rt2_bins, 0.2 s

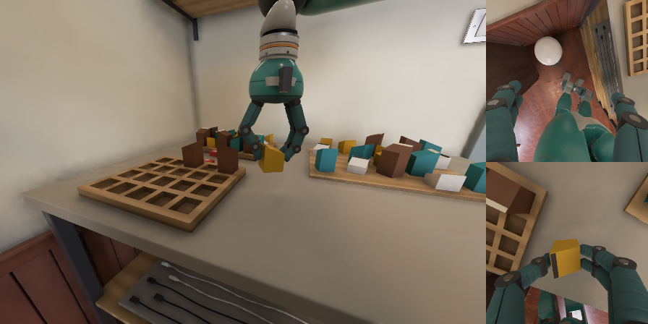R 424 -218 892, 0 0 -100, -30 -95 0, 34, tips 0 -26 145, 12 24 147, -12 25 147. L 300 220 1074, 1 0 -100, 38 -93 0, 126, tips 0 75 145, 12 -74 147, -12 -74 147. Base. Head -26 20. Camera 183 -41 978, 85 -41 -34, -44 -90 0

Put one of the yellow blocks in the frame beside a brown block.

0 146 147 155 128 128 112 217 128 128 128 128 128 128 128 128 128 128 128 128 128 128 128 0 128 128 128 128 128 128 128 128 128 128 128 128 128 128
